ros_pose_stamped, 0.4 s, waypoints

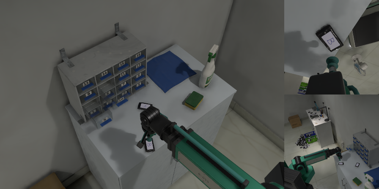R 426 -339 78, 0 0 -100, -100 9 0, 40. Camera 387 271 1187, 7 -61 -79, -99 -12 0
pose: {position: {x: 0.4256, y: -0.3395, z: 0.0776}, orientation: {x: 0.673, y: -0.739, z: 0.001, w: 0.002}}
gripper: {position: 0.0400}

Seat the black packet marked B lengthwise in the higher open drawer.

pose: {position: {x: 0.4237, y: -0.3464, z: 0.0128}, orientation: {x: 0.673, y: -0.740, z: 0.001, w: 0.002}}
gripper: {position: 0.0000}
